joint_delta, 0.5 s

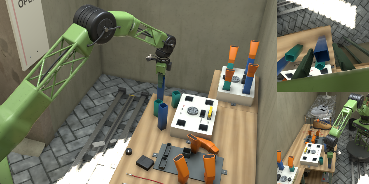R joints -17 52 71 0 57 60, 997 295 109, 0 0 -100, 68 73 0, 58. Torso joints 563. Base. Camera 239 -874 1049, 38 72 -58, 89 -46 1

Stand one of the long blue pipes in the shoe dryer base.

R500504504500491499500 B500500500
